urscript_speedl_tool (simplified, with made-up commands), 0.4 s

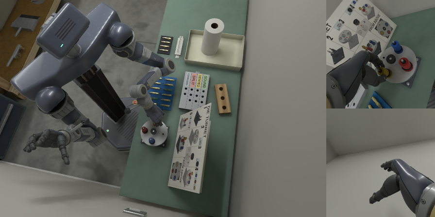R -386 655 92, 45 -50 -74, -40 -85 34, 96, tips 15 -12 123, 21 106 124, 4 106 125, -13 107 122, -28 104 102. L -115 1158 336, 0 100 0, -67 0 74, 20, tips 16 -28 124, 24 -63 125, 6 -63 125, -10 -43 56, -22 -41 51. Base. Camera 1271, -6 94 34, 100 6 0

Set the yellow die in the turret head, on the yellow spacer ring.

right: speedl(in_tool([0.001, 0.000, 0.000, 0.00, 0.00, 0.00]), a=5)
right: rq_move(0)
right: set_thumb([0.000, 0.000, 0.000])
right: set_index([0.000, 0.000, 0.000])
right: set_middle([0.000, 0.000, 0.000])
right: set_ring([0.000, 0.000, 0.000])
right: set_little([0.000, 0.000, 0.000])
left: speedl(in_tool([0.002, 0.000, 0.001, 0.00, -0.01, 1.59]), a=5)
left: rq_move(205)
left: set_thumb([0.000, 0.010, 0.002])
left: set_index([0.000, -0.005, 0.002])
left: set_middle([0.000, -0.002, 0.002])
left: set_ring([0.000, 0.000, 0.000])
left: set_little([0.000, 0.000, 0.000])
set_base([0.000, 0.000, 0.000])
